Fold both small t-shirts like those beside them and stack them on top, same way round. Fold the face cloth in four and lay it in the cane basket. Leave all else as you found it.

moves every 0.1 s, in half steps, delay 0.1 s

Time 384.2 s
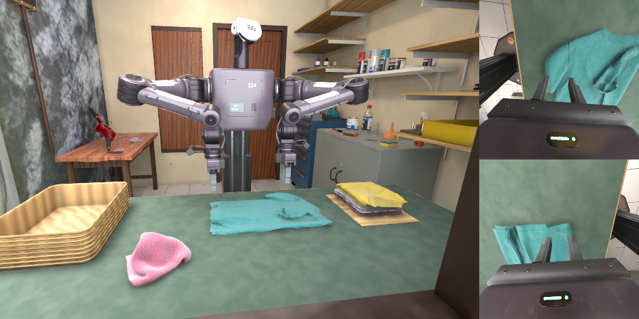C516 R477598478500600496487504599030e409502473 L552597498500600497514497401037e620502507

R498504513
L498500504
hold
hold
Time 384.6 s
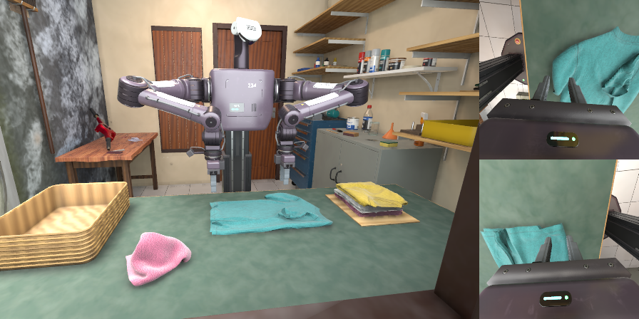C516 R476599480500600500486500599030e409503473 L551598500500600499514499401037e619503506

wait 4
R501504501 L501504504
R501508501 L501512504
R501514504501500499500 L503518506
R503520506 L501524507501500501500
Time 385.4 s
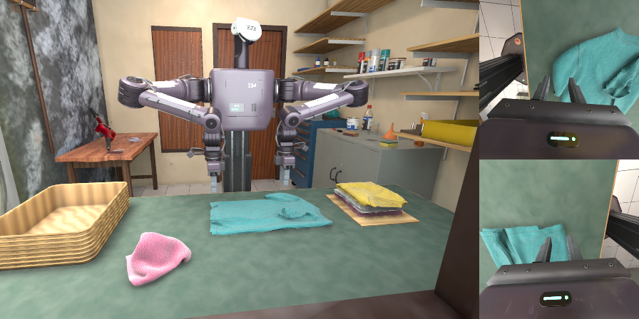C516 R477601481500600500486500599030e409504472 L552600500500600499514499401037e619505507

R503526506 L501530507
R501530504 L501534504
R501534501 L500536503
R500534503 L500534503
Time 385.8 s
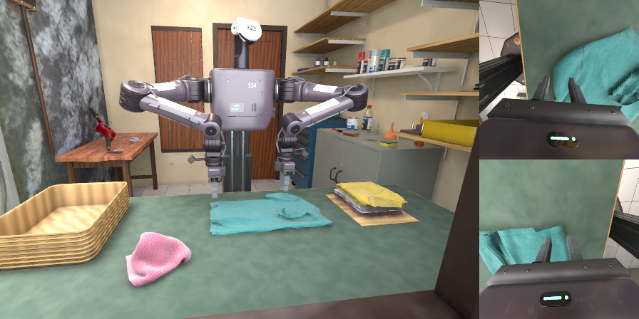C516 R477608481500600500486500599030e411508472 L552608501500600500514500401037e619509507

R500532503 L500528503
R500526503 L500524503
R500520500 L499518501
R499514501 L499510501
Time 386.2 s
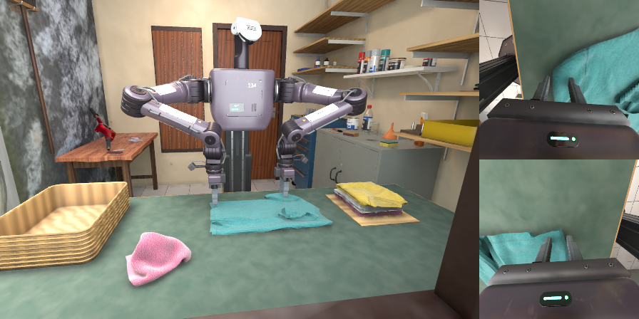C516 R477614481500600500486500599030e412512472 L552613501500600500514500401037e619512507

L499504501
hold
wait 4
R501500501 L500500503
R501502501 L500502503
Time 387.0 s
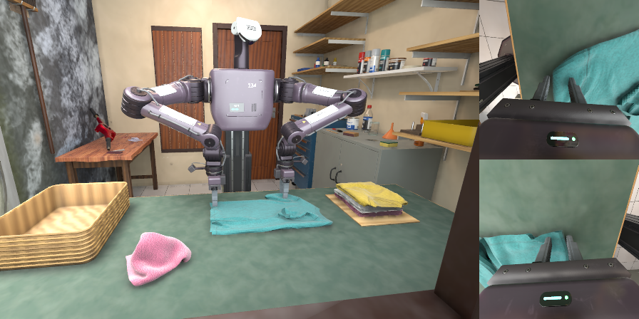C516 R477615481500600500486500599030e412512472 L552614501500600500514500401037e619513507

R500504503 L500504503
R499504501 L500506500
R499502501 L499506501
R499504501 L500504503
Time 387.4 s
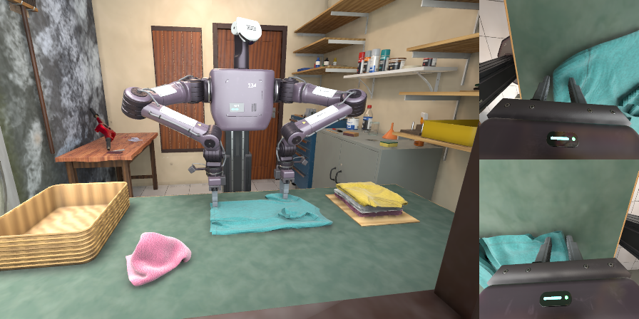C516 R477616481500600500486500599030e412513472 L552615501500600500514500401037e618513507

L500504503
L500506503
hold
hold
L500504503
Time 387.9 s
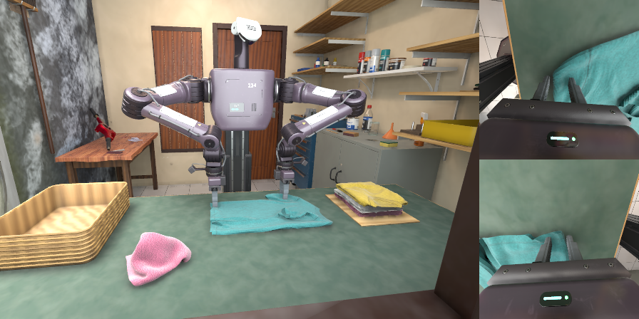C516 R477616481500600500486500599030e412513472 L552615501499600499514500401037e618513507

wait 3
R499504501500500500496 L500504500501502499494
R500504500 L500504497
R500504497501500501490 L500504497500500500489
R500502494501500501490 L500504494
R500504494500500500490 L502504496503500500494
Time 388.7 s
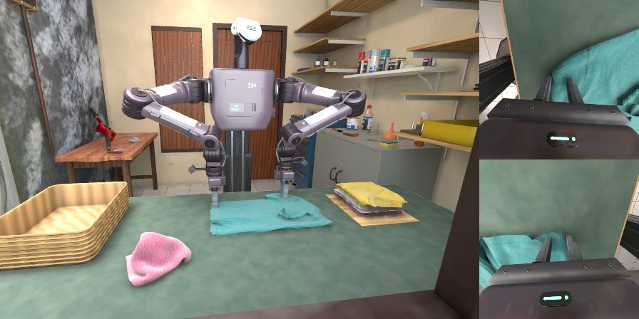C516 R477616481500600500486500599027e412513472 L552615500500600499513499401026e618513507

R500504497501500499497 L502504496
R500502497501500499493 L501504499501500499495
R500504497500500500500 L502504496
R500504497500500500497 L502504496500500500495
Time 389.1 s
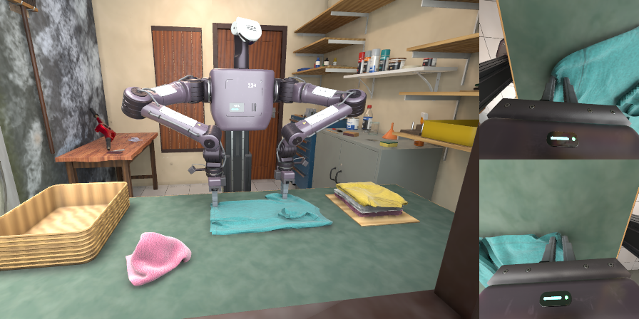C516 R478616479500600500486500599012e412513472 L552615499500600500513500401015e618513506

R499504496 L502506496
R499504496500500500497 L502504496500500500497
R500504494 L502504493
R500504494
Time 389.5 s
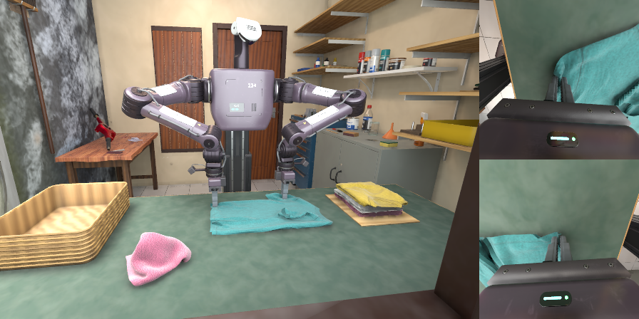C516 R478616479500600500486500599005e412512472 L552615498499600500513500401006e618513507

R500504494500500500495 L502504493501498499495
R500504494
L502506496
L502504496
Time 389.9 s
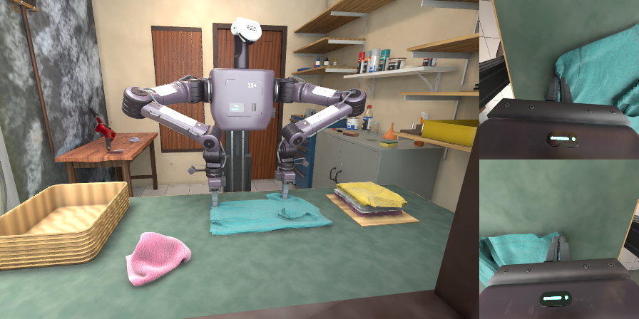C516 R478616478500600500486500599002e412512472 L552615497500600501513501401004e618513506

R500504497
hold
hold
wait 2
R500500497501502501500 L501500499500500500500
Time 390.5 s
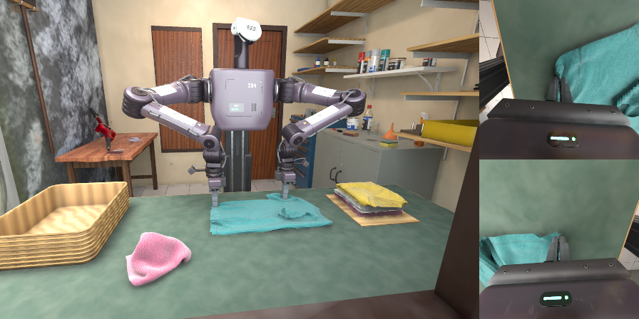C516 R478616478500600500486500599002e412512472 L552615497500600501513501401004e618513506

R499498499 L503492497503500500500
R499492499504500502500 L502484496506500500500
R499486499508500500500 L500474497506498500500
R499482499510500502500 L503468497508500500500
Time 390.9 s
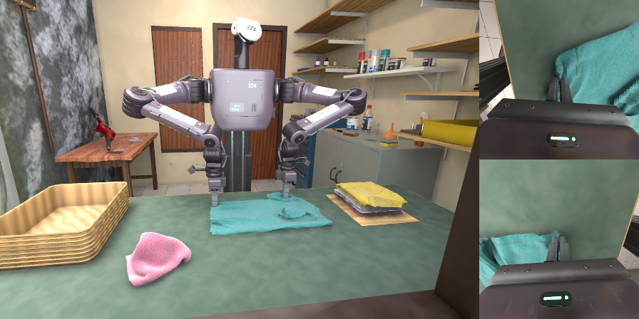C516 R478614477500600504487496599002e412511471 L553612496499600504514504401004e618511506

R497480497510500502500 L502466493510500502500
R500482494511502501500 L503466489511500501500
R500484494513502502500 L503468486511500501500
R500484492513500502500 L501470483513500502500
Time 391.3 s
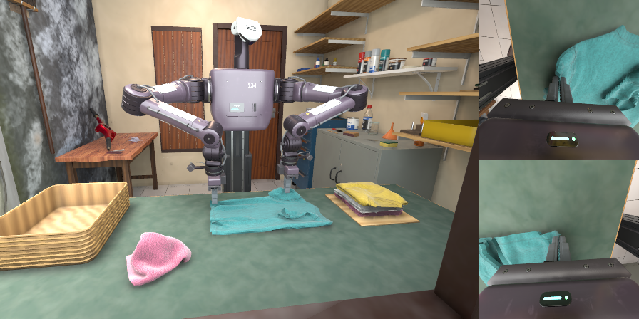C516 R478610476498599513488487598002e413509471 L553605494498599512513512402003e618507506

R500484492513500502500 L501472480513500502500e487472482
R502486490513500502500e509496495 L503474476513500502500e484462479
R501488489510500502500e516490491 L503478473511500501500e484470479
R501490489510500502500e517488489 L503482473511500501500e484478479
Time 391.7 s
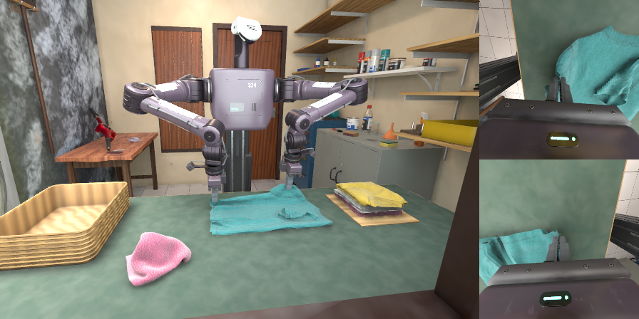C516 R478607473497598522488478597002e415508470 L554599488497598521513521403003e616501502

R502490487513500502500e520488490 L504484472513500502500e478474479
R503494486513500502500e523486487 L506488471513500502500e476480476
R501496486513500502500e525488488 L504494469511500501500e476490476
R502498485511500501500e525494488 L504498469513500502500
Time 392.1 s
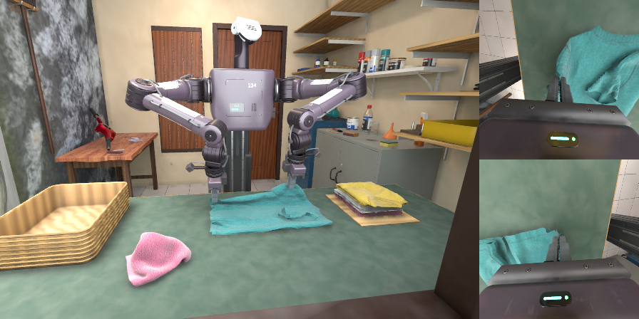C516 R478606470496595531488469594002e419505467 L555597481496595530513531406003e611496498

R502500485511500501500 L504502469513500502500e470492473
R502502487513500502500 L503506470513500502500e462490470
R501502489513500502500e535498487 L504506469511500501500e460494471
R501504489513500502500e537492488 L504510472511500501500
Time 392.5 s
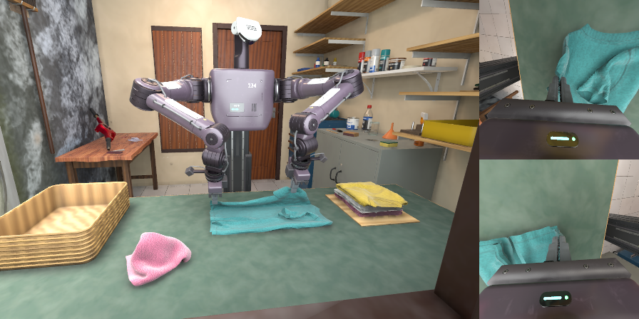C516 R479606466495592540488460591002e425504465 L556598474495592539512540409003e604495492

R502506487513500502500e540498488 L504516475513500502500
R501510489513500502500e539508489 L504522478513500502500
R500512492513500502500e537512493 L504524480511500501500
R500512494513500502500e541510492 L502526485513500502500
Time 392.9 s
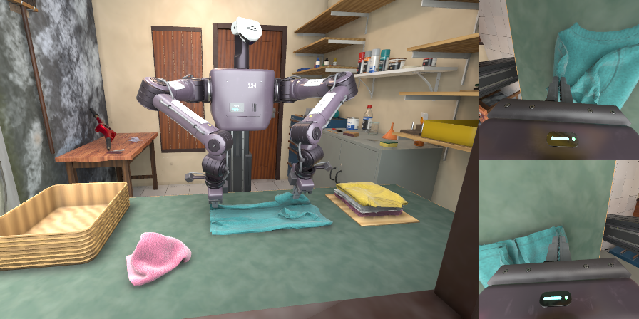C516 R479609463493587549489451586002e432505463 L557603468494587548512549413003e595499487

R500512497513500502500e544510492 L501528489513500502500
R501514499511500501500e543508494 L502528493511500501500
R500512500510500502500e541508495 L500524497510500502500
R500508500507500502500 L500518500507500502500
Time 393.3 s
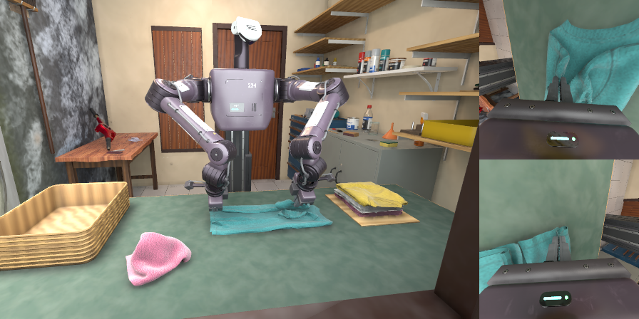C516 R479612462492582556490443582002e440506462 L557609465492582556511557418003e586505483

R499504501 L501512501
L500506503501500499500
R500500503501500499500
hold
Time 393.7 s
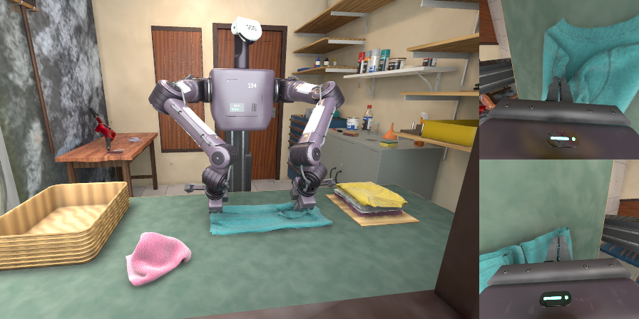C516 R479612462493581558490442581002e442507461 L557611465492582557511558419003e583507482

hold
L500498503501500501500
hold
hold
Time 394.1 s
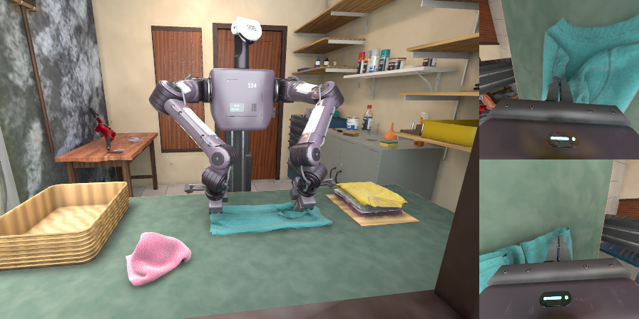C516 R479612462493581558490441580002e442508461 L557611465492581558511558420003e583507482

R500498506
hold
hold
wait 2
R499498499
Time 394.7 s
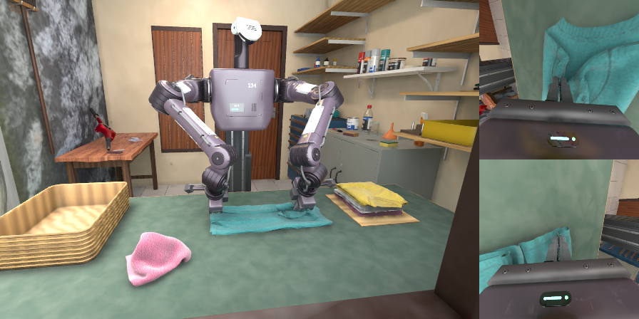C516 R479612462493581558490441580002e441507462 L557611465492581558511558420003e583507482

R500498494 L501498501
R502498490 L503498497
R501498486 L502498496
R499498484500498503500 L500498494e475498490
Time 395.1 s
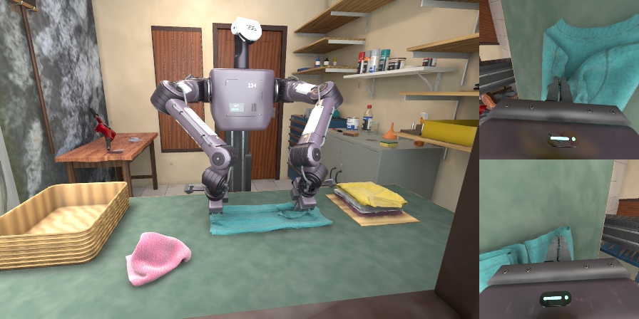C516 R480612460493581558490441580002e444508461 L557611464492581558511558420003e581507481

R499498484 L500498494e475496493
R501498489 L502498496e479502495
R500498494 L501500501501500499500
hold
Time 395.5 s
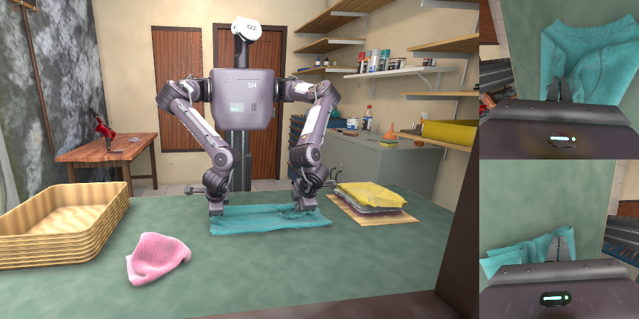C516 R480612456491581558489441580002e448508461 L558611462492581558511559420003e578506481

hold
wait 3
L501498504
L501498507
hold
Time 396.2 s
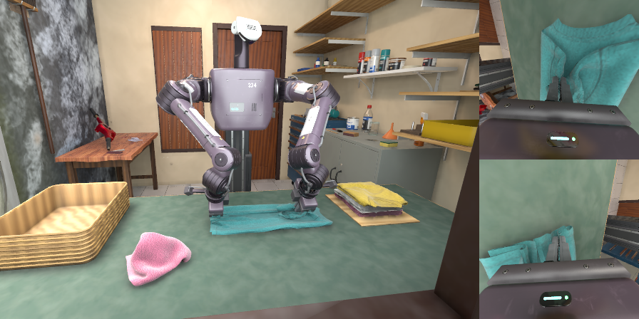C516 R480612456491581558489441580002e448508461 L558611462492581558511559420003e578506481

hold
L500498503
hold
hold
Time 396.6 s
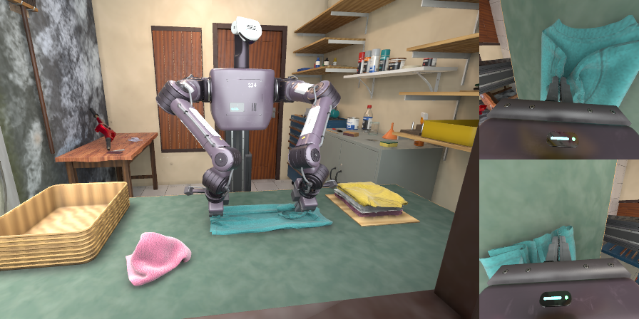C516 R480612456491581558489441580002e448508461 L558611462492581558511559420003e578506481

R497496503500500497522 L500496503500500500520
R497494503 L499492501
hold
hold
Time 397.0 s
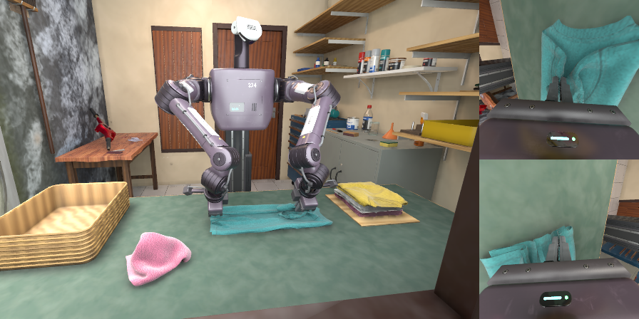C516 R479612456492581558489441580012e446507461 L558610462492581558511559420003e578506481

L500498503
hold
hold
R500498503
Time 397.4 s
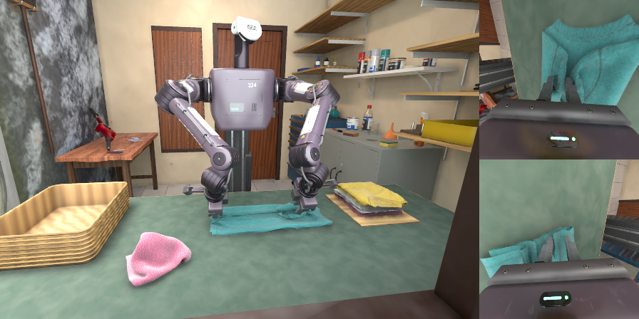C516 R480612456492581558489441580024e446507461 L557610462492581558511559420023e578506480

R502498496 L501496499
R503496489 L502494490
R502492479 L502490482
R503484473 L504484478499500501500
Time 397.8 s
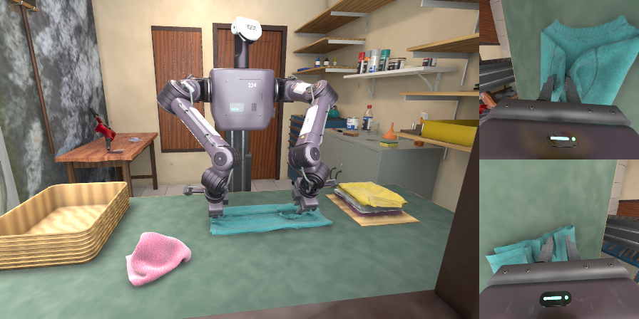C516 R480611453492581558489441580024e450507461 L558609459492581558511559420023e575506480

R503474473496500498500 L504472478494500500500e485476495
R502464479490500498500 L504462483490500498500
R501458486486500499500 L503456492487500498500
R500456494482500498500 L502454496483500499500
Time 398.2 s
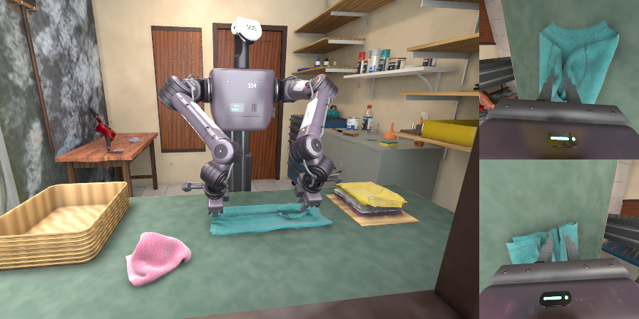C516 R481604447493585553488447584024e447502461 L559601454493584553511553416023e578498480

R500456500480500496500 L501454501480500496500
R498454504479500498503 L500454506480500496504
R500454508479500498500 L500454508479500498500
R499456511480502496505 L499456511479500498506
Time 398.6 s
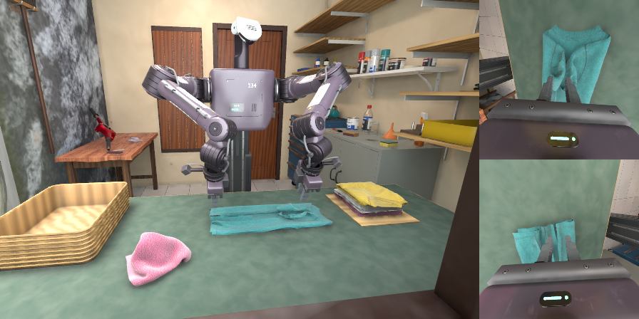C516 R481594448495592539487461591024e434493463 L559591455495592539512539409028e592488486

R498462513482502498500 L497462514482500498500
R498468515485500498500e471474513 L497468514483500499500
R498476513487500498500 L498476513487500498500
R498484510492500500500 L501484510493500498500
